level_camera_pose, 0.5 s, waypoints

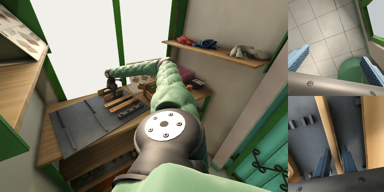R -277 615 921, 0 100 0, 66 -1 -75, 23. L -526 609 -408, -11 98 -14, 7 15 99, 110. Base. Head -72 34. Camera 660, 0 56 83, 100 0 0
R431654480500600500566499425023 L369652148489598486507515599110 B500500500 E500500

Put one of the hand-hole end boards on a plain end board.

R431657480500600500566500425023
